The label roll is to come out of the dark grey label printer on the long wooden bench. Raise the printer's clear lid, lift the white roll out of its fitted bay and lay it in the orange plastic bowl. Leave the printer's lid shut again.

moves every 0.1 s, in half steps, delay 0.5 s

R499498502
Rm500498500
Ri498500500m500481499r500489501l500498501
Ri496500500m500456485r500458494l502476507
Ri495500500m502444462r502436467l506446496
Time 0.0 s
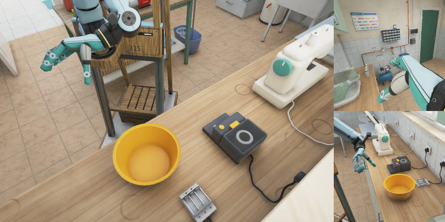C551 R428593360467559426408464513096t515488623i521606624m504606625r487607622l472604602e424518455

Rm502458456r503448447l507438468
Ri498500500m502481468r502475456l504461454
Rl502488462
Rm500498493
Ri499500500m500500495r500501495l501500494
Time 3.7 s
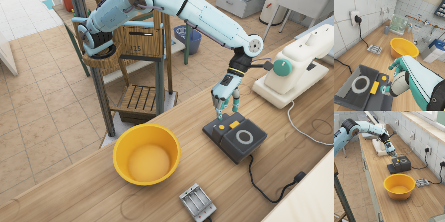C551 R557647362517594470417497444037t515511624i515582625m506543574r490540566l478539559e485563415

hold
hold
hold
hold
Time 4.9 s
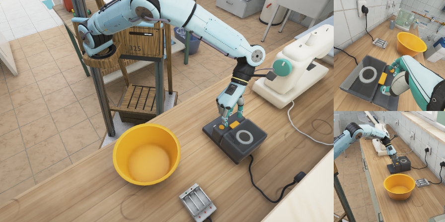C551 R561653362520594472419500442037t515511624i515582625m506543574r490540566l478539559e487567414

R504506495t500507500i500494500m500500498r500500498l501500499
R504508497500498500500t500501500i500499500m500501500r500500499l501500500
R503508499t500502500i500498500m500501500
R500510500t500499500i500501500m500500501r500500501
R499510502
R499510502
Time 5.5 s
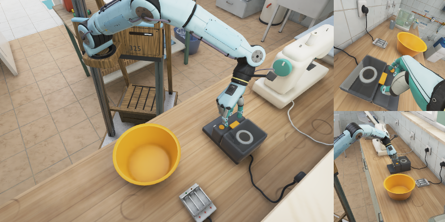C551 R561654362520594472419500442035t515512624i515581625m506543574r490540566l478539559e487568414

R499510502
R499510502
R499510502
R499498502
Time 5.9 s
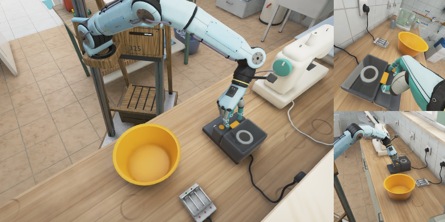C551 R562656361520594472419500441031t515515624i515578625m506544574r490540566l479539559e488569413

Rt499500500
hold
Rt499499500
hold
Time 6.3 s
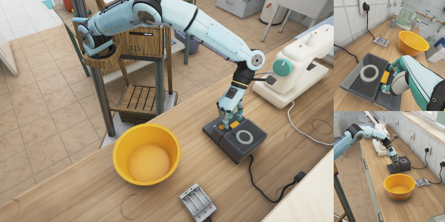C551 R562657361520594472419500441031t516515624i515579625m506544574r490540566l479539559e488570413

hold
Rt499500500
Rt500504500i500496500
Rt500507500i500493500
Rt500510500i500490500
R497498501t500504500i500496500m500500499r500500499
Rt500507499i500495499m500500497r500500497l500500498
Rt500511498i501492498
R497498501m500500497r500500497l501500497
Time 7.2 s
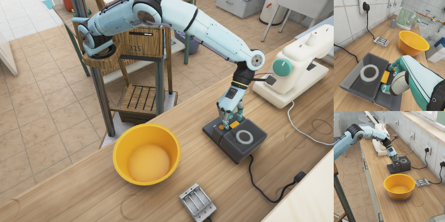C551 R562657361520594473419500441029t515516624i515577625m506544574r490540566l479539559e488570413

Rt500514498i501491498m500500497r500500497l501501497
Rm500500497r500500497
Rm500500497r500500497l500500498
Rm500500497r500500497l500500498
Ri501491498m500500497l500500498
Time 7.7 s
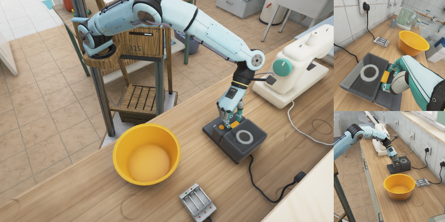C551 R562657361520594473419500441022t516520624i516570625m506544572r490540564l479539558e488570413

hold
R497494501m500500497r500501498l500501498
R497486501
R498470499498500499500
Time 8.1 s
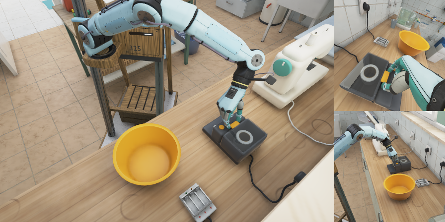C551 R562657361520594473419500441022t516520625i516570625m506544567r490540560l479540554e488570413

R500450496496500498500m500501499r500501499l500501499
R505432489495500497500
R511420481493500497500
R518416471492500494500r499501499
R526418464490500493500
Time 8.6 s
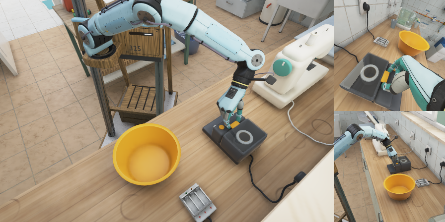C551 R562657361520594473419500441022t516520625i516570625m506544564r490541557l479541552e488569413

R530426455488500492500
R536434446486500491500
R542446440486500491500
R546456436485500489500
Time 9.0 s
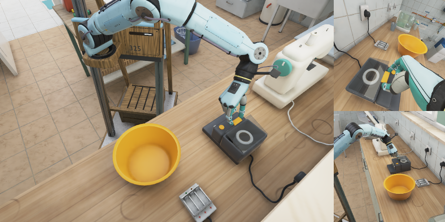C551 R563647359522593470419500441022t515520625i515570625m506545563r490541557l478542551e486566415

R544470435485500489500
R542482440487500490500t502512497r500501500
R534490452488500492500t501506499i500496499
R525496465490500493500t500499500i500501500r500499500
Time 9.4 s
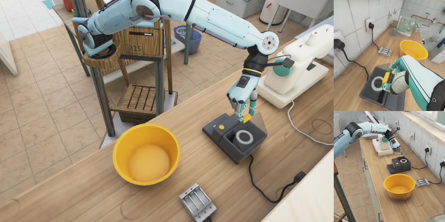C551 R569635352525590465419500441022t515520625i516570625m506545563r490542556l478542551e489569415

R514496480r500499500
hold
R502496496t500499500i500501500
Rt500499500
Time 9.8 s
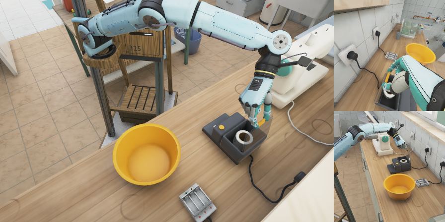C551 R576631341530586459419500441022t515521624i516570625m506545563r490542556l478542551e494578414

Rt500494500i500506500m500500501r500500501l500500501
Rt500494499i500507500m500499505r500500503l500499504
Rm500498507r500499503l500499503
R498498504t500501500i499501500m500498508r500499507l501498505
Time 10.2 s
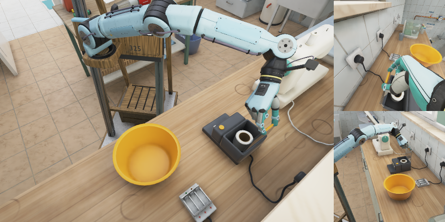C551 R579631338532584456419500442025t515519625i515572625m506545563r490542556l478542551e495581414

R493498510502500501500t500499500i499503500m500500506r500499505l500500503
R485496522506500505500t501501500i500501500m500501504r500500504l500500503
R473498538515500511500t500497500i500504500r500500502l500500502
R461506554523500517500t500494500i500506500r500500502
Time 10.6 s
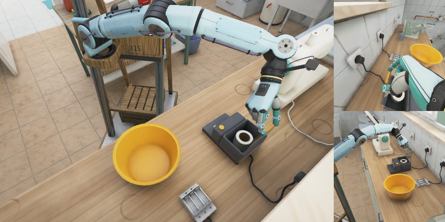C551 R579630337532584456419500442032t515514625i515577625m506544564r490541557l478541552e496581414

R458526555530500521500t500490500i500510500m500500501r500500502
R464552547534500523500t500489500i500511500l501500501
R476560531530500521500t500488500i500511500
R487558518523500517500t500488500i500511500
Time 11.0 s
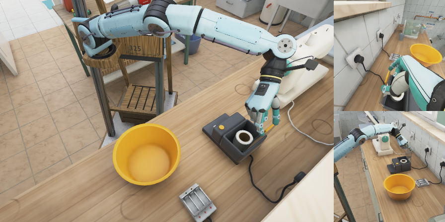C551 R578631339531585457419500442034t515513624i515580625m506543573r490540564l478540557e495579414

R493540510515500511500t500489499i500510499l500499501
Rt501491499i501508499
Rt500495499
hold
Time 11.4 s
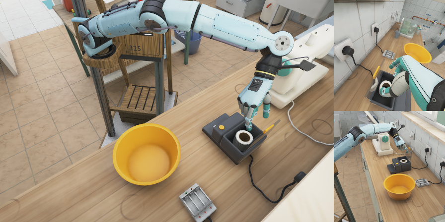C551 R572634346523592469419500442048t515504624i515590625m506544574r490540566l478540558e493577413

hold
hold
Rm500500501
Ri502502499m499501513
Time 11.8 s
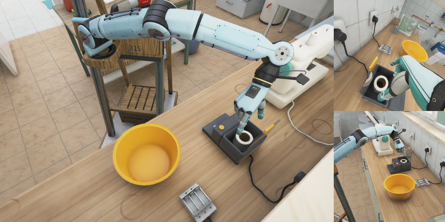C551 R571643349515597479419500442070t515489623i515605624m506544574r490540566l478539560e495583412

Ri505502500m498515536
Ri507503500m499547547
Ri506503499m501559536
Rm502544515
Rm502524502
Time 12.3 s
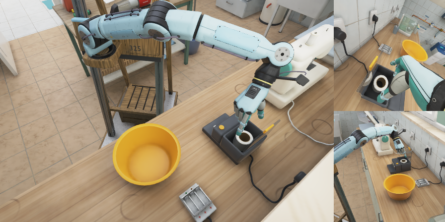C551 R571643349515597479419500441071t515488623i516603625m506543577r490540566l478539560e495583412

hold
Ri500499501m500501500
R497504501t500503501i500492501m500493499
R497512501502500501500t500507501i500491501m500490499
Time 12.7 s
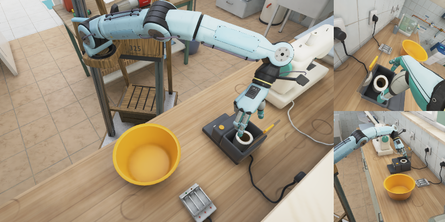C551 R571643349515597479419500441096t515488623i523605624m506598626r490540566l478539560e495583412

R498524499504500502500t500510501m500490500
R498530499505500503500t500506500i500495500m500496500
R499536497505500504500t500505500i500495500m500497500
R499536497505500504500t500501500i500498500m500499500
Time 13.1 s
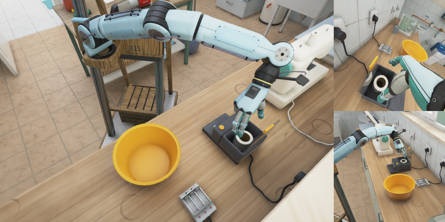C551 R571643349515597479419500441096t515488623i523605624m507604626r490540566l478539560e495583412

R501538498t500507501i500497500m500496500r500500498l501500499
R500538500505500503500t500502500i500499500m500499500r500499500l501500500
R500538500t500503500i500498500m500499500r500499500
R498540499504500502500t500505500i500496500m500497500r500500499l500501498
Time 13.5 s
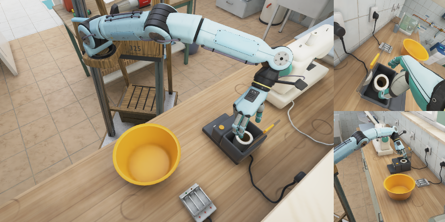C551 R570648349514597481419500441081t515498624i523594625m506594625r490540566l478539560e496586411

R498544499t500499500i500499500m500499500r500501500l500501500
R497544501t500499500
R497542501t500499500i500501500l500500501
R497534501r500500501
